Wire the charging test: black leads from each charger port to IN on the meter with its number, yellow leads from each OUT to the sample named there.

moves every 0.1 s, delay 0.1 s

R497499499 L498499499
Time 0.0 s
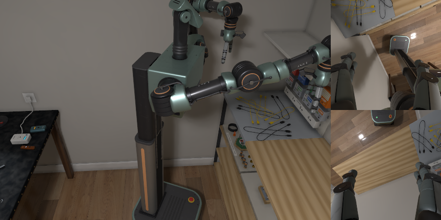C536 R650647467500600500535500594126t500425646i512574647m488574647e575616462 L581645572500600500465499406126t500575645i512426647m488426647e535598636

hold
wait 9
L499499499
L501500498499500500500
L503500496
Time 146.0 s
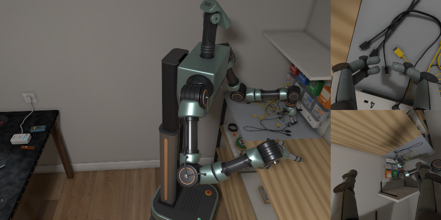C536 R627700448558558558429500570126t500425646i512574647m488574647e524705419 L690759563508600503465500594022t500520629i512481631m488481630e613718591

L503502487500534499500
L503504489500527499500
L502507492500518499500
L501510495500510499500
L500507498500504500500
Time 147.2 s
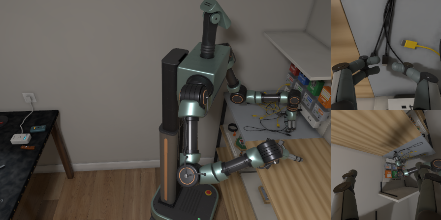C536 R627700448558558558429500570126t500425646i512574647m488574647e524705419 L692764558510599499508500600022t500520629i512481631m488481630e613718587

hold
L500504501500501500500
L500510501500502500500
L500513500500503500500
L500513500
L500510500
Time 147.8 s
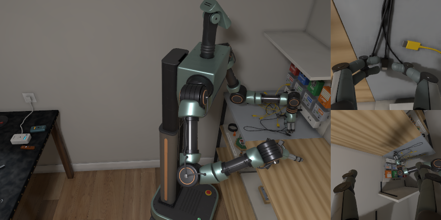C536 R627700448558558558429500570126t500425646i512574647m488574647e524705419 L692768558510599499511500599022t500520629i512481631m488481630e613718587

L499506501
L499503504
L500501507
L500501508
L500502508
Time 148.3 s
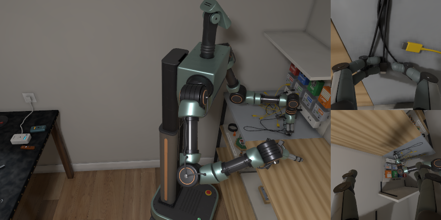C536 R627700448558558558429500570126t500425646i512574647m488574647e524705419 L692771560510599499511500599022t500520629i512481631m488481630e612718588

L500503506
L500503504t500500501
L500503502
hold
hold
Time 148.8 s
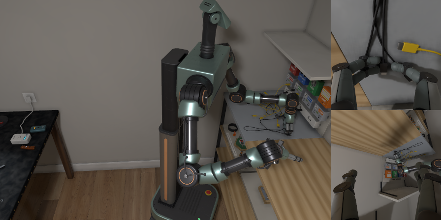C536 R627700447558558558429500570126t500425646i512574647m488574647e525705419 L693771561510599499511500599021t500519629i512481630m488481630e612718589

L500504501
Lt500497501i500504500m500504500
Lm500505500
Lt500497501i500504500
L499504500t500502501i500504501m500505500
Li500504501m500505500
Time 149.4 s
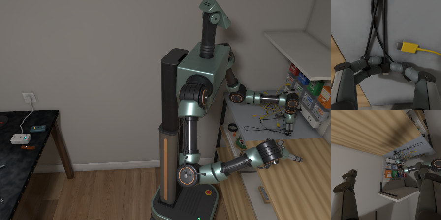C536 R627700448558558558429500570126t500425646i512574647m488574647e525705419 L693772561510599499511500599014t500517628i512486630m488486630e613718589

Li500504501m500505500
Li500504501m500505500
Li500504501m500499500
Li500504501
Li500504501
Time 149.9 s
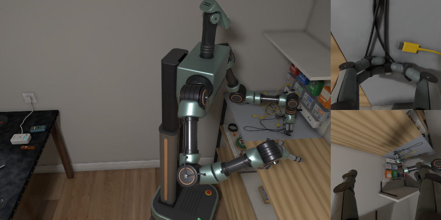C536 R627700447558557558429500570126t500425646i512574647m488574647e525705419 L693772561510599499511500599011t500518628i512491630m488489631e612718589

Lt500496500i500501500m500503499
Lt500489496i500507496m500510495
Lt500482490i500512492m500516491
Lt500480489i500515491m500517490
hold
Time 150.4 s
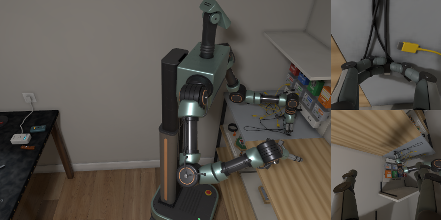C536 R627700448558558558429500570126t500425646i512574647m488574647e525705419 L693772561510599499511500599008t500516628i512494629m488489630e612718589

Lt500480488m500518490
Li500515490
Lm500519489
hold
L499502500
L499492500
L501480501
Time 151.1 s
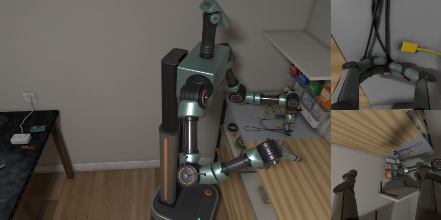C536 R627700447558558558429500570126t500425646i512574647m488574647e525705419 L693771561510599499511500599007t500516629i512494630m488489631e613718589

L512466506499498499500t500479486i500516490m500520488
L525460512499494499500
L541468518500490498500
L551481520500489499500
L551496517500491499500t500479486i500517488m500521487
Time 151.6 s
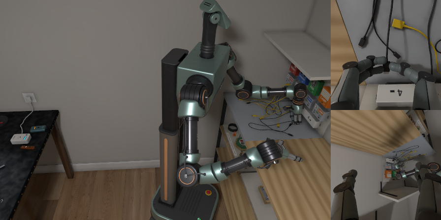C536 R627700448558558558429500570126t500425646i512574647m488574647e524705419 L708756567512599500499500600007t500515629i512493632m488488632e626709590

L542506511500494499500
L530511506
L518509502t500480486i500513491m500524485
L508505501t500486493i500508496m500526481
Lt500491498i500507498m500522482
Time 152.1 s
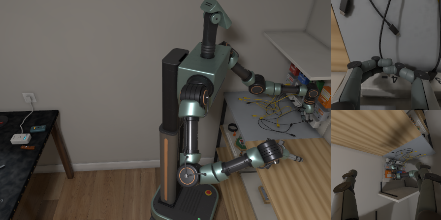C536 R628700448558558558429500570126t500425646i512574647m488574647e524705419 L723760571512599500494500600000t500503621i512503623m488491636e637699585

Lt500491498i500509498m500522481
L499499500500500499500
Lt500490497m500523480
Li500510496
hold
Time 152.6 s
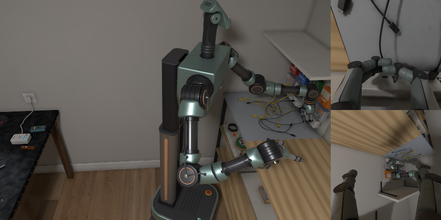C536 R628700448558558558429500570126t500425646i512574647m488574647e524705419 L723760570513599501494500600000t500502622i512503625m488492637e637699585

Lt500490496i500511495
Lm500524479
hold
L498500500
L497505497500501500500
L495510492500502501500
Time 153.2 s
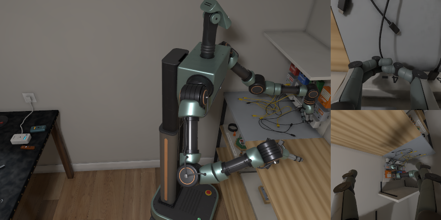C536 R628700448558558558429500570126t500425646i512574647m488574647e524705419 L723761570513599500494500600000t500500622i512504625m488494638e637699585

L491512486500505501500
L489512482500508501500
L487514480500511502500t500492498
L488515481500511502500
L492512486500509501500m500519481
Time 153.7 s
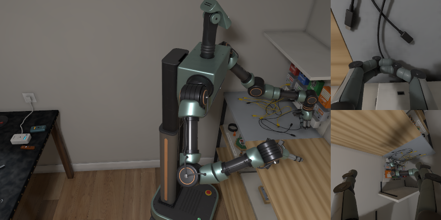C536 R627700448558558558429500570126t500425646i512574647m488574647e524705419 L718768561510599499508500600000t500498621i512505625m488497636e635701580

L494509491500506500500
L497505496500503500500
L497506498t500494498i500509496m500518484
Lt500500502i500501500m500510489
Lt500514508i500486505m500493495
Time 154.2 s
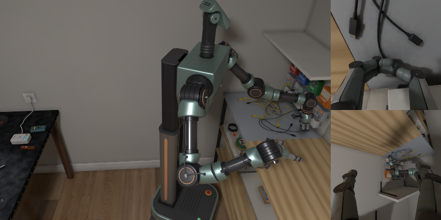C536 R627700448558558558429500570126t500425646i512574647m488574647e525705419 L717770558510599498514500599000t500497620i512505625m488502632e635701578

Lt500520509i500480505m500477501
Lt500522509m500480500
Lt500521510m500486499
Lt500518509i500483506
Lt500515507i500487503
